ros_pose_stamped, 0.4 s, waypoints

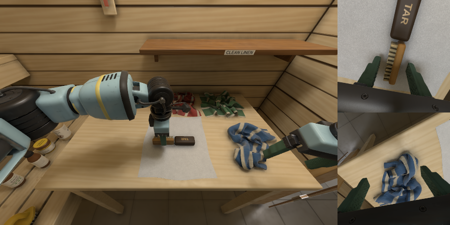R 365 -321 933, 17 6 -98, 22 97 10, 98. L 501 19 845, 0 -3 -100, -100 0 0, 49. Base. Head 0 42. Camera 226 0 1223, 74 0 -67, 0 -100 0
right_pose: {position: {x: 0.3653, y: -0.3213, z: 0.9327}, orientation: {x: 0.114, y: 0.989, z: 0.042, w: 0.081}}
right_gripper: {position: 0.0981}
left_pose: {position: {x: 0.5012, y: 0.0186, z: 0.8449}, orientation: {x: 0.706, y: -0.708, z: 0.013, w: 0.009}}
left_gripper: {position: 0.0495}
base: {forward: 0.0000, left: 0.0000, turn_left: 0.000}
head: {pan: -0.001, tilt: 0.732}

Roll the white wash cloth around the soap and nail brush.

right_pose: {position: {x: 0.3679, y: -0.2842, z: 0.9250}, orientation: {x: 0.247, y: 0.962, z: 0.093, w: 0.070}}
right_gripper: {position: 0.0891}
left_pose: {position: {x: 0.5011, y: 0.0204, z: 0.8640}, orientation: {x: 0.704, y: -0.709, z: 0.027, w: 0.023}}
base: {forward: -0.0007, left: -0.0004, turn_left: 0.000}
head: {pan: -0.004, tilt: 0.732}
